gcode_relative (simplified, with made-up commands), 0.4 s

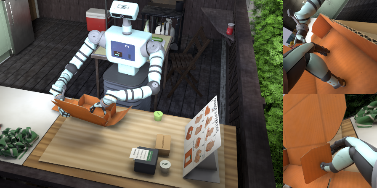R 599 -126 53, -3 93 -37, 100 -1 -9, 34, tips 13 19 104, 17 64 105, 3 68 104. L 507 25 22, 1 -2 -100, -1 100 -2, 81, tips 14 7 103, 18 -89 104, 3 -90 105. Base. Camera 1875 840 1263, -77 -30 -56, -38 92 4

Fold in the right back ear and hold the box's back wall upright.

T1 G91 G1 X1.3 Y13.4 Z1.3 A2.4 B-0.2 C-0.2 S33.9
T1 M100 (thumb) -1.7 -18.4 4.5
T1 M100 (index) 0.0 7.0 1.8
T1 M100 (middle) 0.0 -1.6 1.6
T2 G91 G1 X0.0 Y0.0 Z0.0 A0.0 B0.0 C0.0 S69.6
T2 M100 (thumb) -1.8 0.3 0.5
